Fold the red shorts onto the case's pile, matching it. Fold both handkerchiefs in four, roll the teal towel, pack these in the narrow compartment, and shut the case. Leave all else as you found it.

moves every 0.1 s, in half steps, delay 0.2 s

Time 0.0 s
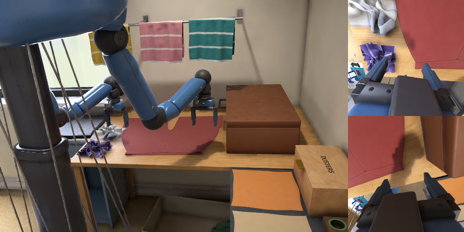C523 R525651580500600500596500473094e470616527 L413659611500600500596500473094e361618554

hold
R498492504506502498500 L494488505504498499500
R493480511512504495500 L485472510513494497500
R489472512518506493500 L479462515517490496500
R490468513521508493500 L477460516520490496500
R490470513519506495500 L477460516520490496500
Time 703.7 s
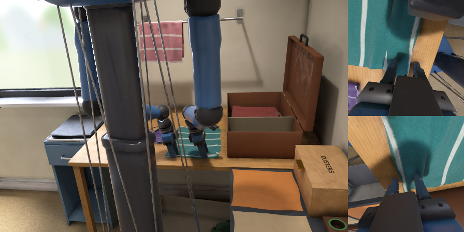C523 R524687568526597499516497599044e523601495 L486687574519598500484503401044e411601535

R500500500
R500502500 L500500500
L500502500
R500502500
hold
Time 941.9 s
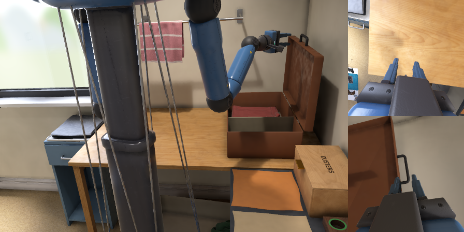C523 R629561607587503550504400500031e536600522 L412637616504598520599499484041e424602529

hold
hold
R518500506501502502500
R534500513
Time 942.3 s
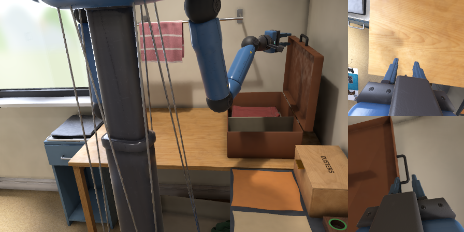C523 R629561607587503550504400500031e536600522 L412637616504598520599499484041e424602529

R541500515
R541500515
R541500515
R537500513
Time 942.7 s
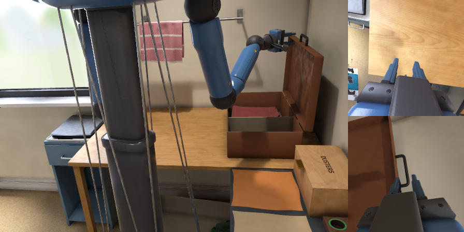C523 R637561610587503549504400499031e541598527 L412637616504598520599499484041e424602529

R522500508
hold
hold
R497498500
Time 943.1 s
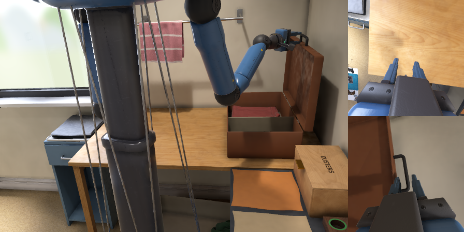C523 R642561612587503549504400499031e545596529 L412637616504598520599499484041e424602529

hold
hold
R503500500
R507500502
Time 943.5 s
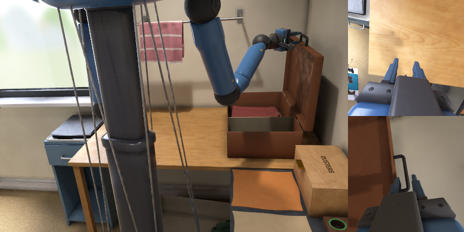C523 R642561612587503549504400499031e545596529 L412637616504598520599499484041e424602529

R509500505
R508498506
R509498505
R509500505
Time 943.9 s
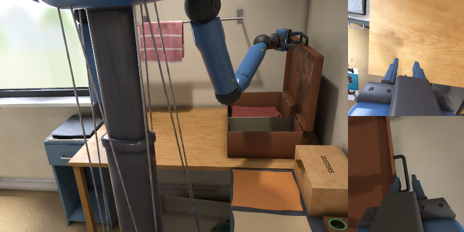C523 R644561613587503549504400499031e546596530 L412637616504598520599499484041e424602529

R509500505
R509500505
R509500505
R509500505
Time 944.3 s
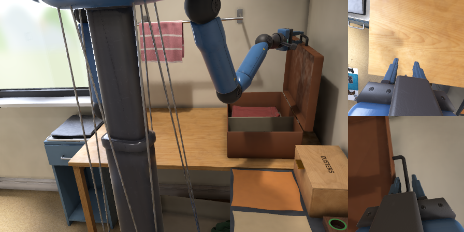C523 R646561614587503549504400499031e547595532 L412637616504598520599499484041e424602529

R509500505
R509500505
R509500505
R509498505
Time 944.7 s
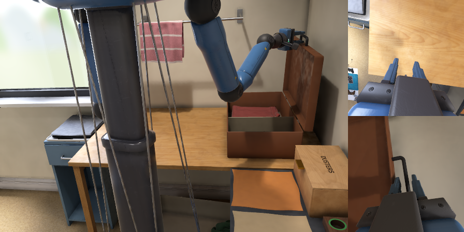C523 R648562615587503549504400499031e549594533 L412637616504598520599499484041e424602529

R509498505
R509500505
R509500505
R509500505
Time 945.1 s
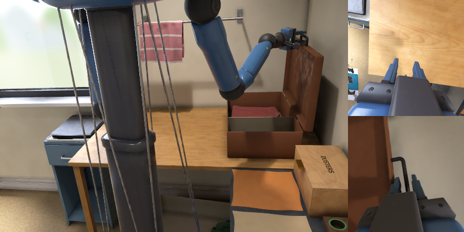C523 R650561617587503549504400499031e550593534 L412637616504598520599499484041e424602529

R509500505
R509500505
R508498506
R508500506
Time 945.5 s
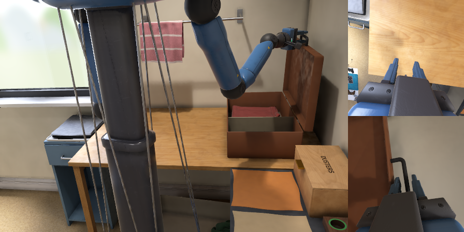C523 R652562618587503549504400499031e552592535 L412637616504598520599499484041e424602529

R509500505
R509498505
R509498505
R507500505
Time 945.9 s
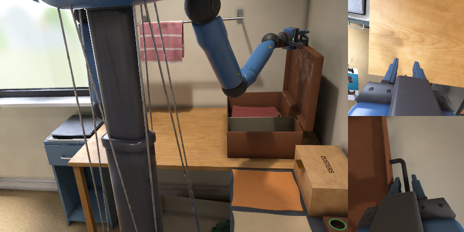C523 R654561619587503549504400499031e553591537 L412637616504598520599499484041e424602529

R504500502498500501500
R500500500
hold
hold
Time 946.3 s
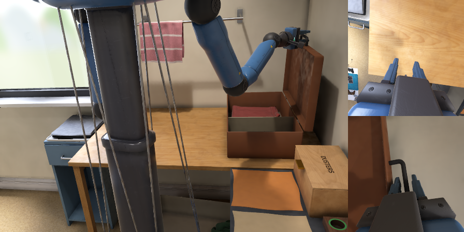C523 R656562620587504549505400500031e554590537 L412637616504598520599499484041e424602529

hold
R500500500500500500497
R500500500500500500496
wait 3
R500498500500500500497
hold
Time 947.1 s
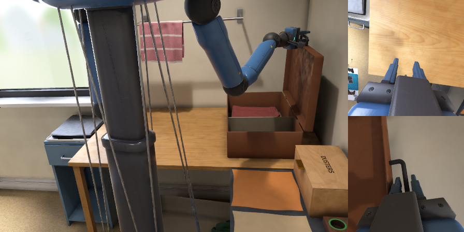C523 R655562620587504549505400500027e554590537 L412637616504598520599499484041e424602529

R500500500500500500497
hold
R499500498500500500497
hold
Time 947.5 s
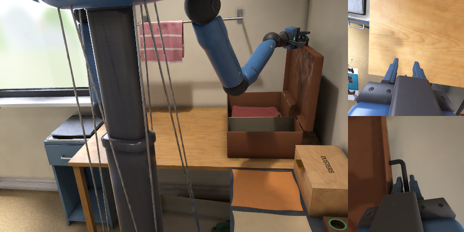C523 R656562620587504549505400500021e554590537 L412637616504598520599499484041e424602529

R500498500500500500497
hold
R500496500500500497497
hold
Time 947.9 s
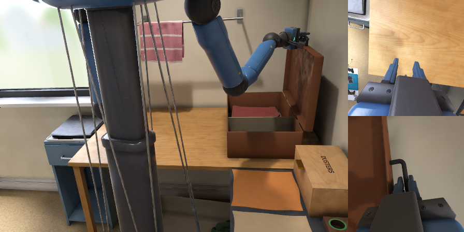C523 R655562620587504549505400500016e554590537 L412637616504598520599499484041e424602529

R500496500500500500500
R500498500500500500496
R500496500500500500508
hold
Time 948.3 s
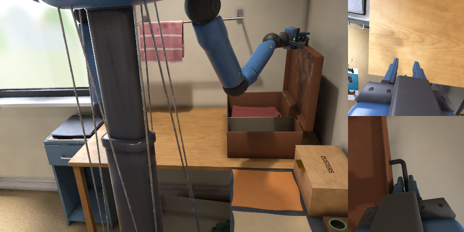C523 R655562620587504549504400500016e554590537 L412637616504598520599499484041e424602529

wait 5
R496496501
R491496502502498499500
R483496504
R477496504
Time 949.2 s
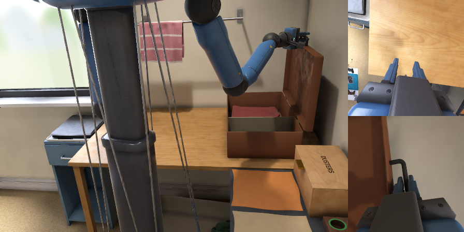C523 R655562620587503549504400499016e553590537 L412637616504598520599500484041e424602529

R470496504
R464496507
R460496508
R457496507
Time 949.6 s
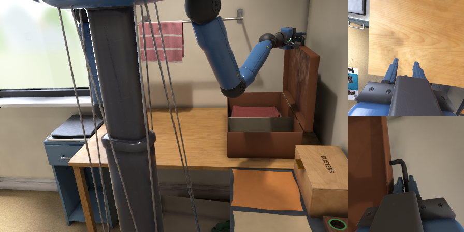C523 R649561621587503549504400499016e550592536 L412637616504598520599499484041e424602529

R457498507
R455498509
R454500507
R454500507
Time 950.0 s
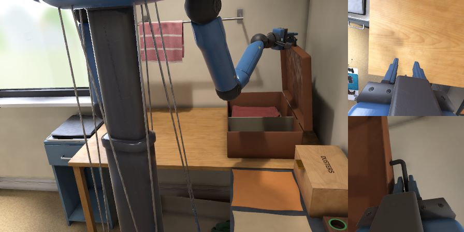C523 R640562623587503549504400499016e546594535 L412637616504598520599500484041e424602529

R455500509
R455502509
R455502509
R454504507
